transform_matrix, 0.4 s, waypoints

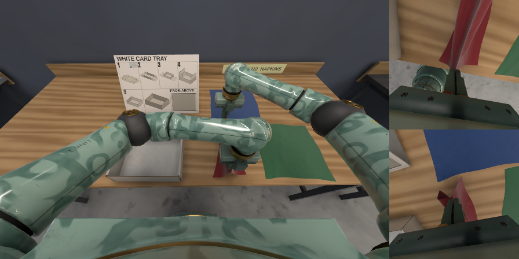R 551 -141 106, 1 1 -100, -1 -100 -1, 2. L 308 -133 105, 0 0 -100, 0 -100 0, 2. Base. Head 0 54. Camera 137 0 569, 58 0 -81, 0 -100 0
right matrix: 1.000 -0.013 0.006 0.551 -0.013 -1.000 0.011 -0.141 0.006 -0.011 -1.000 0.106; gripper: 0.002
left matrix: 1.000 -0.002 -0.003 0.308 -0.002 -1.000 0.002 -0.133 -0.003 -0.002 -1.000 0.105; gripper: 0.002
base: 0.000 0.000 0.000
head: 0.001 0.948

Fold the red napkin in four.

right matrix: 1.000 -0.012 0.003 0.550 -0.012 -1.000 0.010 -0.143 0.002 -0.010 -1.000 0.155; gripper: 0.003
left matrix: 1.000 -0.001 -0.006 0.307 -0.001 -1.000 0.004 -0.140 -0.006 -0.004 -1.000 0.156; gripper: 0.003
